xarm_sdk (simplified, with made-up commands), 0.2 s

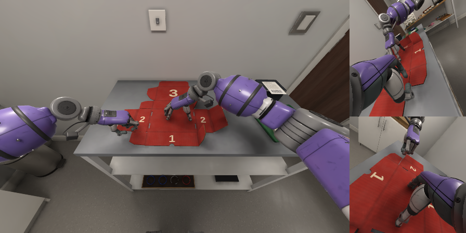R 549 -19 21, 0 0 -100, 10 99 0, 95, tips 15 -9 124, 20 101 126, 4 102 125, -13 103 121. L 468 192 22, 7 -20 -98, -32 92 -21, 9, tips 17 -29 105, 18 -63 107, 6 -44 74, -10 -41 66. Base. Head 0 48. Camera 179 0 442, 67 0 -74, 0 -100 0
right.set_servo_cartesian([548.9, -19.1, 20.7, 179.8, -0.3, 174.2])
right.set_gripper_position(841)
right.move_thumb(14.9, -8.6, 124.1)
right.move_index(20.5, 100.6, 125.9)
right.move_middle(3.9, 102.1, 125.3)
right.move_ring(-12.6, 103.3, 121.2)
left.set_servo_cartesian([467.8, 192.3, 22.5, -167.9, 0.2, -160.6])
left.set_gripper_position(78)
left.move_thumb(17.4, -29.5, 105.5)
left.move_index(18.1, -62.8, 106.9)
left.move_middle(6.3, -43.7, 73.5)
left.move_ring(-10.3, -40.5, 65.7)
base.move(0.0, 0.0, 0.0)
head.move(0.0, 48.1)

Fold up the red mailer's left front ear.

right.set_servo_cartesian([548.9, -19.1, 8.7, 179.8, -0.3, 174.1])
right.set_gripper_position(839)
right.move_thumb(15.0, -8.0, 124.7)
right.move_index(20.5, 102.7, 125.8)
right.move_ring(-12.6, 103.2, 121.2)
left.set_servo_cartesian([467.9, 192.2, 22.4, -167.9, 0.2, -160.6])
left.set_gripper_position(100)
left.move_thumb(17.3, -27.9, 105.9)
left.move_index(17.8, -65.5, 108.0)
left.move_middle(6.3, -44.0, 74.0)
left.move_ring(-10.5, -40.4, 66.0)
